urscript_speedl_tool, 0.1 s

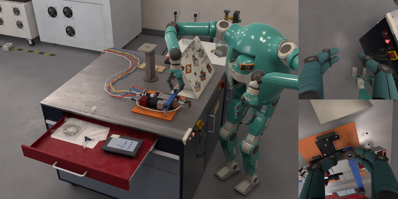R 129 1093 1837, 0 100 -1, 78 -1 -62, 31, tips 0 -25 145, 12 24 147, -12 24 147. L 451 1058 1453, -29 93 -24, -63 1 78, 47, tips 0 33 146, 12 -32 146, -12 -31 146. Base. Camera 2002, -2 54 84, 100 3 0

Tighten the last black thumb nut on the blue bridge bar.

speedl(in_tool([-0.005, -0.002, 0.007, 0.00, -0.08, -2.26]), a=5) # right
rq_move(192) # right
set_thumb([0.000, 0.000, 0.000]) # right
set_index([0.000, 0.000, 0.000]) # right
set_middle([0.000, 0.000, 0.000]) # right
speedl(in_tool([0.000, 0.000, 0.000, 0.00, 0.00, 0.00]), a=5) # left
rq_move(159) # left
set_thumb([0.000, 0.000, 0.000]) # left
set_index([0.000, 0.000, 0.000]) # left
set_middle([0.000, 0.000, 0.000]) # left
set_base([0.000, 0.000, 0.00])
